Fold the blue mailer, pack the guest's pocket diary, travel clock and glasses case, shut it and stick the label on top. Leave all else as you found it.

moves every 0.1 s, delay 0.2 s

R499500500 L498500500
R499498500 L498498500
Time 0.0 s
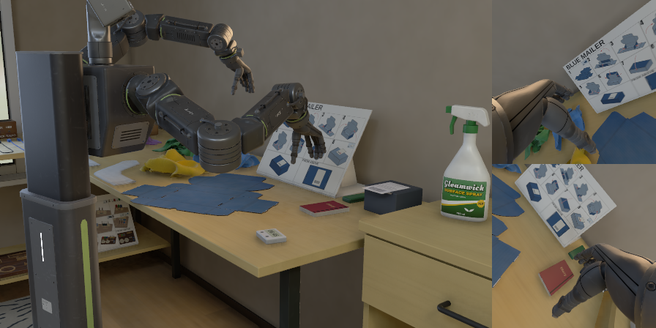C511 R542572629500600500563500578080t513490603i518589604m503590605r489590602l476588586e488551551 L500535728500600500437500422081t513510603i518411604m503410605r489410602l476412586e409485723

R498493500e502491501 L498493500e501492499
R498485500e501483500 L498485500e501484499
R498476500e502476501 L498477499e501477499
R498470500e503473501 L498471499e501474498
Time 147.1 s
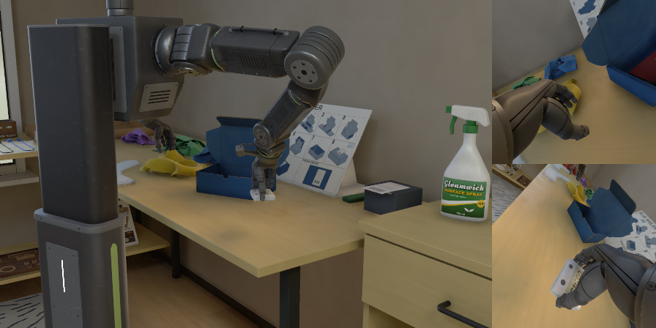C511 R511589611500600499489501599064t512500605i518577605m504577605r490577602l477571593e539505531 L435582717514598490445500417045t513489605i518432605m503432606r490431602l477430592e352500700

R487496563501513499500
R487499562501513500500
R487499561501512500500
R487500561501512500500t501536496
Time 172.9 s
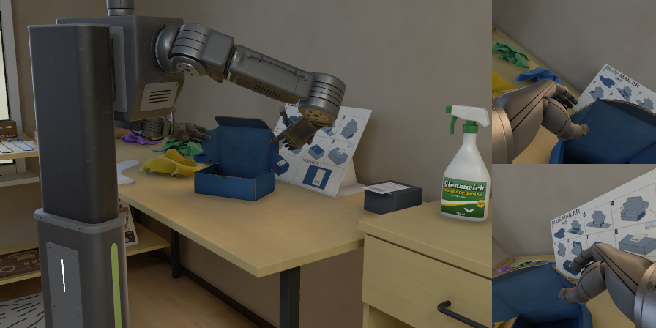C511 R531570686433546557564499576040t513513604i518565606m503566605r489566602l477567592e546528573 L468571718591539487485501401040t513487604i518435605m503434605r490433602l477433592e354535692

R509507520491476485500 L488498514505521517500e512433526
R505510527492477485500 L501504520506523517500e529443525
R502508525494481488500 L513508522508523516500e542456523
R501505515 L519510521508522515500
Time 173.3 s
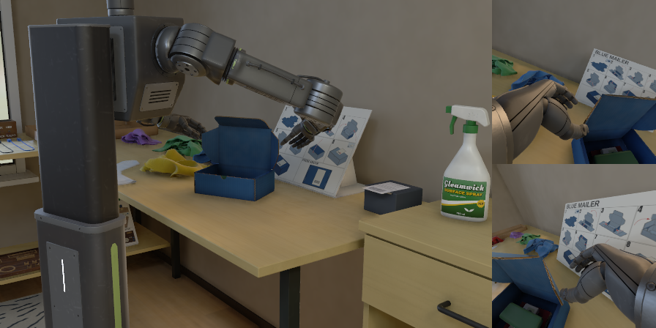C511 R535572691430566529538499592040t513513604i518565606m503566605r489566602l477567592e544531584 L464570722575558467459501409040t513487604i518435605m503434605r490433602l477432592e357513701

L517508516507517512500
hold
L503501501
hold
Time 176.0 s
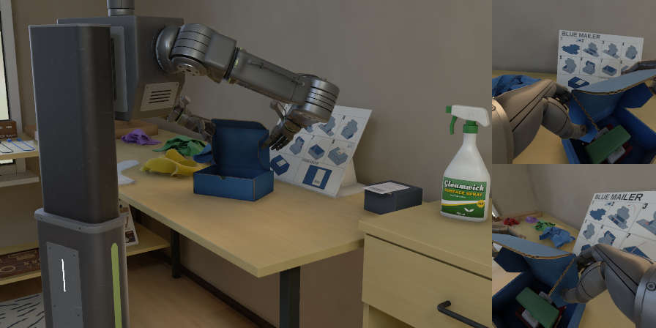C511 R518574691432571520529500596040t511513604i518565606m503566605r489566602l477567592e544530587 L477574712556571457440500420040t511487605i518435605m503434605r490433602l477432592e380499708

R498501498501500499500 L499502498501500500500
R495505492505497496500 L495506492506501498500
R491511485510494492500 L490511484512503496500
R487516482513487487500t503499500 L490515479517510497500
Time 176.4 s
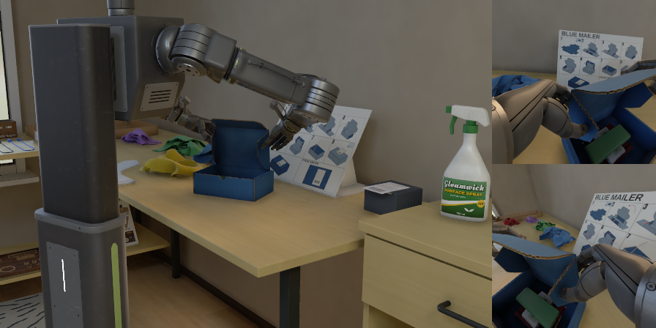C511 R518574691433571521528498596039t513513605i518565606m503566605r489566602l477567592e544530586 L477575711557571459439502420040t513487605i518435605m503434605r490433602l477432592e380499708

R484519483513481483500 L493518478521517499500
R484521486511479479500t501500499 L496521479524520503500
R486524489509481477500e497505499 L498524481525520506500e519499501
R490524490505484477500 L498524485522517509500
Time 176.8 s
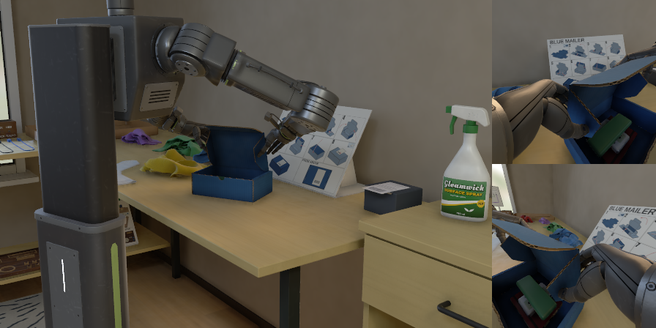C511 R513580685444580521506479598042t515511605i518567606m503566605r489566602l477567592e542535581 L474581704551580468427521435042t514488605i518433605m503434605r490433602l477432592e379503708

R493522490500487481500t499504499i500497499r500496500l500497500 L497522488516513511500
R499516490492492490500t499509499i500495499m500498500r500495500l500496500 L492517494504508513500t500498499i500501500r500502500l500501500
R505511491485497499500t500512499i500494499 L489512499492503513500t499493499i500503500m500501500r500505500l500505500
R505506493487500503500t501509500 L490506502490500509500t500490499i500505500m500502500
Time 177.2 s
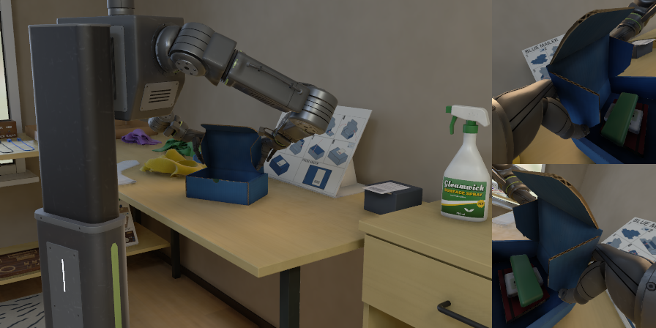C511 R512588681461591514484478596040t513513604i518566605m503566605r489563602l477565592e542535582 L472589700536591477414522453042t514488605i518433605m503434605r490434602l477433592e388500709

Rt501503500m500498500r500498500l500497500 L494503501
Rt501499500r500497500 L497501500498500502500t500495500m500502500r499503500l500502500
Rt501499500m500498500r500497500l500496500 Lt500498500m500502500r499504500l500503500
R500501499 Lm500502500
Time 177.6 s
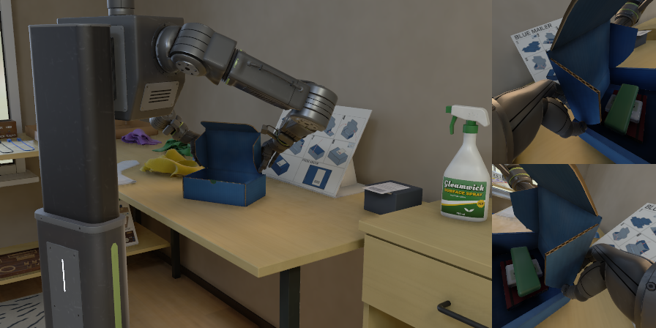C511 R513590679458591503485489598032t513519604i518563605m504563605r489560602l477561592e543534584 L470590700528591469413511452033t513481604i518436605m503436605r490438603l477437592e388499709

Rt500500501i500499500 L500500499t501499500m500502500r500503500l500503500
Rr500499500 Lt501500500
hold
Rr500499500
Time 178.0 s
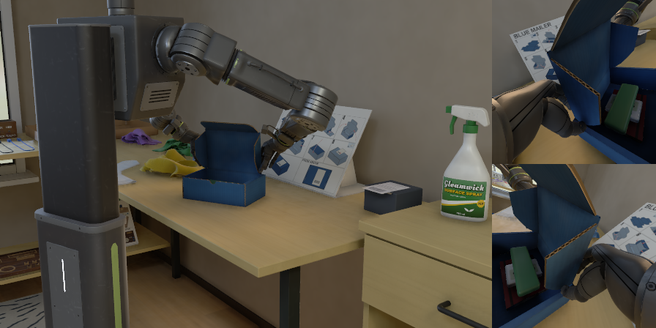C511 R513590679458591504485489598032t513517604i518562605m504562605r490558602l477559592e543534584 L470590700528591469413510452032t512482604i518436605m503438605r489442602l477441592e388498709

Rr500499500l500499500
R503499498t500497500i500503501m500503501r500509500l500509500 L496500501t501500500
R513497494 L487497507500499499500
R521493491500504503500t500499499i500501500m500501500r500505500l500505499 L480493512498496497500
R521488489501512510500t501497500i500501500m500502500r500503500l500502499 L479488511493488493500t501504500i500498500m500496500r500491500l500491500
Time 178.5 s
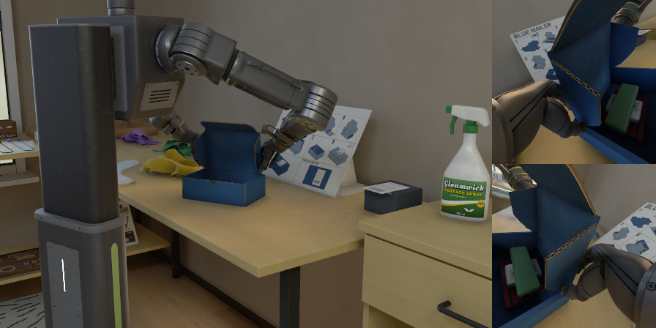C511 R514590679458591503485489598034t512516605i518563605m504563605r489561602l477563592e543533583 L469590701528591469413510452032t512482604i518437605m503439605r489443602l477441592e386498709

R516485489503519516500m500501500r500501500 L481485507489481489500t500505500i500497500l500492500
R511484490504524519500l500502500 L485484503486477486500l500493500
R509484490504525520500t500499500 L488484501485475485500
R508484491504525521500e503491474 L489484501485475485500
